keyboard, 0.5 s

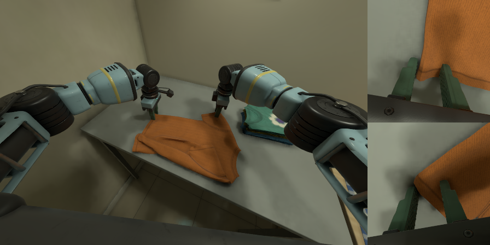R 172 441 457, -5 100 1, -21 0 -98, 31. L -148 441 439, -5 100 -1, -21 -2 -98, 31. Base. Head 6 49. Camera 1256, 0 75 66, 100 0 0

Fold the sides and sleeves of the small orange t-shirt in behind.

R> x7 L> x6
